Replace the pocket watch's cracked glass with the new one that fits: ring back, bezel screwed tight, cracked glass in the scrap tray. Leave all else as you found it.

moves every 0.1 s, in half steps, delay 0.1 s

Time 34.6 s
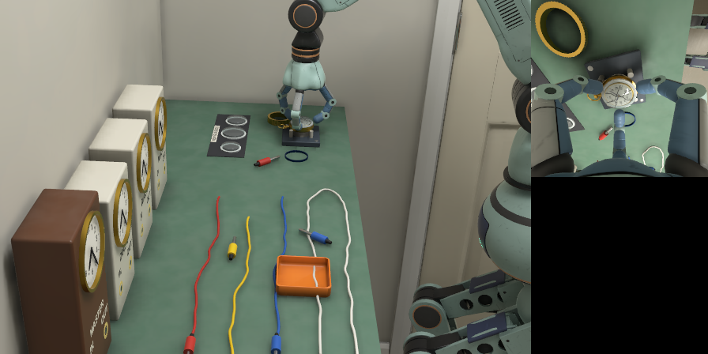C527 R525656625500600500569500428047t500469634i528516634m472516634e597548609

Rt500497500i497499499m504498499
Rt500498500i497498498
Rt500501499i494497497m505497497
Rm504498498
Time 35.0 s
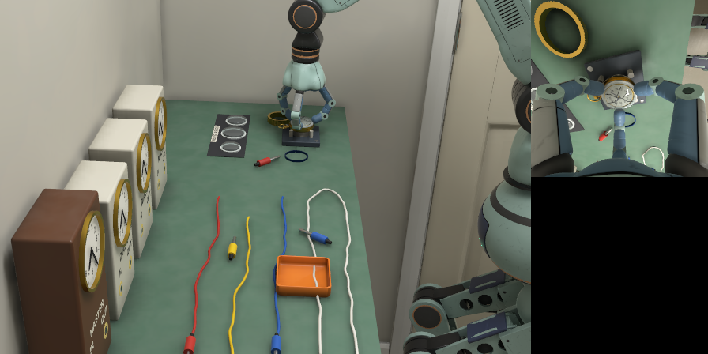C527 R525656625500600500569500428044t500468634i526514633m475514633e597548609

Rt500504498m504498498
R500498500
R500494500
R498490501i495497498
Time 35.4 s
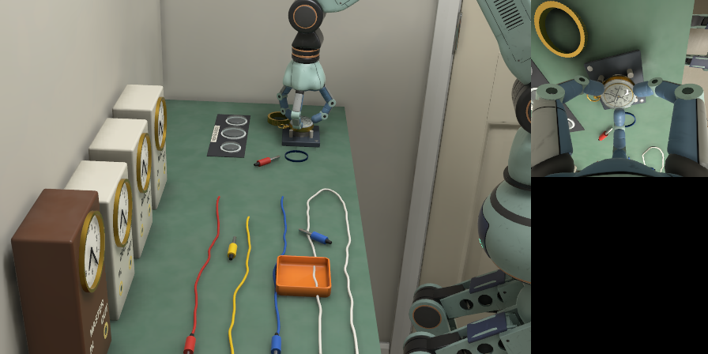C527 R525656625500600500569500428043t500468633i525515632m476514632e597548609

R499484498
R500472485
R499464466
R497474436
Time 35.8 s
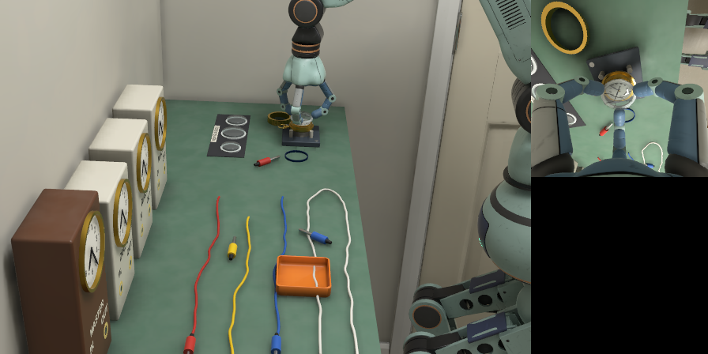C527 R525651622500600500569500428043t500468633i525514632m476514632e600547607

R494486409
R494496394
R493500392498502501500
R493500392
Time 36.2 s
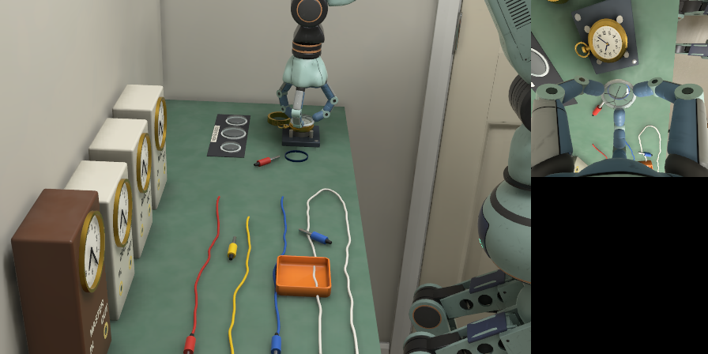C527 R524648602500600501569500428043t500468633i525514632m476514632e601546602

R494500389i496496498m504497498
R494500389
R493500392
R493500392
